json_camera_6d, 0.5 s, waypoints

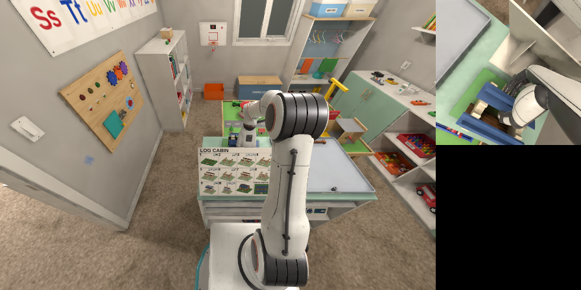R 188 -4 949, 1 11 99, -3 99 -11, 51, tips 21 29 177, 34 101 178, 9 102 177, -14 61 80, -31 60 72. Base. Head 0 48. Camera 842, 0 -67 -74
{"arm": {"position": [0.188, -0.004, 0.949], "rotation": [0.999, 0.031, -0.010, -0.032, 0.994, -0.108], "gripper": 0.051, "thumb": [0.021, 0.029, 0.177], "index": [0.034, 0.101, 0.178], "middle": [0.009, 0.102, 0.177], "ring": [-0.014, 0.061, 0.080], "little": [-0.031, 0.060, 0.072]}, "base": [0.000, 0.000, 0.000], "head": [0.001, 0.837]}

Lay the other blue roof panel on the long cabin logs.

{"arm": {"position": [0.188, -0.010, 0.944], "rotation": [0.999, 0.030, -0.010, -0.031, 0.993, -0.111], "gripper": 0.036, "thumb": [0.022, 0.045, 0.174], "index": [0.032, 0.095, 0.176], "middle": [0.008, 0.095, 0.176], "ring": [-0.014, 0.062, 0.079], "little": [-0.031, 0.060, 0.072]}, "base": [0.000, 0.000, 0.000], "head": [-0.001, 0.836]}
